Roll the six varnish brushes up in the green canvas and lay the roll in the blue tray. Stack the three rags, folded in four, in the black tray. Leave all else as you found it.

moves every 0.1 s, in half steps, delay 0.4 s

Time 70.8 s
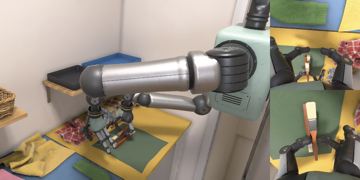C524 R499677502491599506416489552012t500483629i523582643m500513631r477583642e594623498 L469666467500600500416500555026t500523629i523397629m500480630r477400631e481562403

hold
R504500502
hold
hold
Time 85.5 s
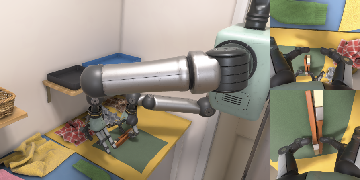C524 R505679504490599507416488554023t500479629i523602630m500519631r477601631e601626498 L469666468500600500417500556026t500523629i523397629m500480630r477400631e481562403

R503478515497520501500 L503498511498530504500
R502486517496526503500 L503498511498530504500
R503492520496530503500 L505498512500528504500
R502494522498532504500 L505498512500528504500
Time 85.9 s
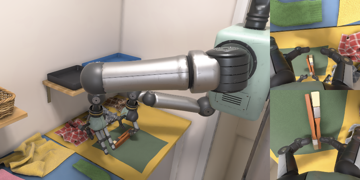C524 R505672505490599506419488558023t500479629i523602630m500519631r477601631e600626500 L469666470498600500429498571026t500523629i523397629m500480630r477400631e481560405

R504494522498534504500 L505498512499528502500
R504496522496532503500 L503496511499528502500
R504496522496532503500 L503496511500530504500
R504494522496532503500 L505498512500530504500
